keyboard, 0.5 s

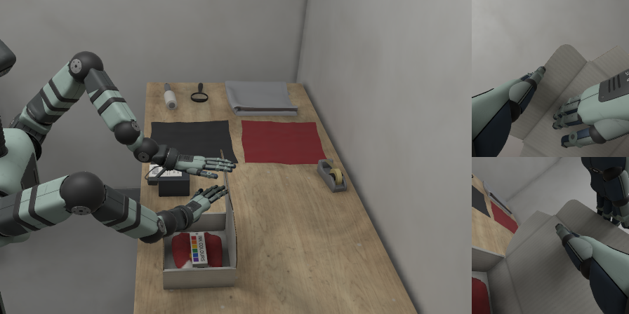R -26 971 1175, 37 81 46, 50 -59 63, 25, tips 46 87 62, 22 120 82, 4 129 85, -14 121 82. L -22 883 1196, 54 84 -2, -84 54 3, 27, tips 47 -87 62, 23 -123 78, 4 -132 83, -15 -123 81. Base. Camera 2041, 3 55 84, 100 -6 0

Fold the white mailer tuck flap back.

R> a10 f8 s10 L> a18 f16 s2 l5 x5 index -1 2 3 middle 0 2 1 ring 0 0 1
